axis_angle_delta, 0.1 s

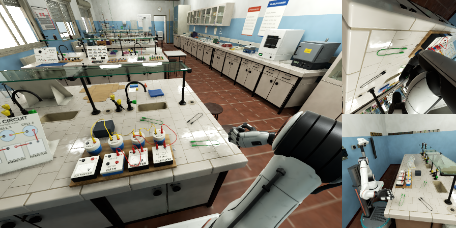R 526 -355 1072, 99 -1 -12, -5 84 -54, 17, tips 24 39 155, 24 94 157, 8 61 105, -14 57 94, -30 55 84. Base. Camera 27 139 1599, 80 -15 -58, -18 -98 0

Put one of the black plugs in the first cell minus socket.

position: 2.6 1.2 -1.0; rotation: -0.81 -0.26 0.53 16.1; gripper: 1.7; index: 0.0 0.0 0.0; middle: 0.0 0.0 0.0; ring: 0.0 0.0 0.0; little: 0.0 0.1 -0.1
base: 0.0 0.0 0.0
